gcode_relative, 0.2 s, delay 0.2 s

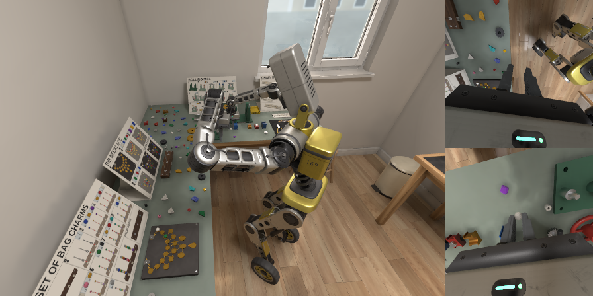R 573 -232 52, 0 0 -100, 72 69 0, 14. L 341 214 317, 0 -1 -100, -87 -49 1, 24. Base. Camera -146 809 877, 47 -62 -63, -80 -60 -1

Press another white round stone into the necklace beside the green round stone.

T1 G91 G1 X-9.4 Y36.5 Z11.1 A0.0 B-0.2 C-13.4 S0.4
